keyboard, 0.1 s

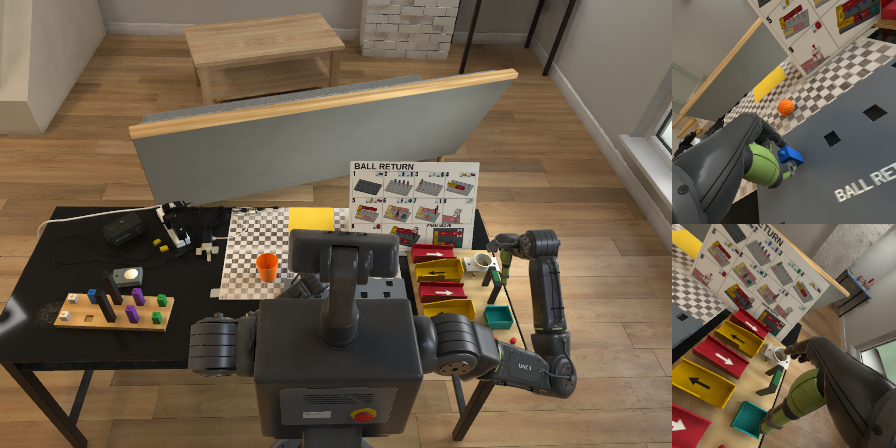R 493 1024 872, 0 100 -2, -5 2 100, 96, tips 15 -12 123, 21 106 124, 4 106 125, -13 107 122, -28 104 102. L 2 1192 899, -3 100 5, 5 5 -100, 7, tips 16 -32 124, 16 -64 125, 7 -45 63, -10 -44 56, -22 -42 51. Base. Camera 1247, 3 71 70, 100 -5 0

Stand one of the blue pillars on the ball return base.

L> z6 thumb 0 3 0 index 0 -3 0
